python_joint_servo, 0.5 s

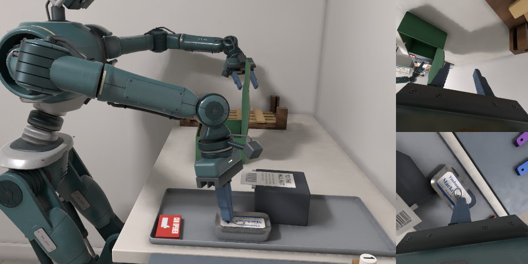R joints 103 62 -119 79 -88 65 -138, 533 -460 46, 19 -8 -98, -42 -91 0, 0. L joints 99 56 -102 68 -39 61 -66, 604 291 178, 33 -69 -64, 90 43 0, 56. Torso joints 383. Base. Camera 519 -1150 410, -6 96 -28, 100 7 2
right.servo_j([1.802, 1.086, -2.072, 1.384, -1.544, 1.141, -2.414])
right.gripper.move(0.000)
left.servo_j([1.724, 0.976, -1.781, 1.189, -0.683, 1.061, -1.160])
left.gripper.move(0.056)
torso.move(0.383)
base.move(0.000, 0.000, 0.000)

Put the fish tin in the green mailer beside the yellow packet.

right.servo_j([1.833, 1.098, -2.051, 1.394, -1.496, 1.236, -2.479])
right.gripper.move(0.040)
left.servo_j([1.723, 0.975, -1.781, 1.188, -0.683, 1.061, -1.160])
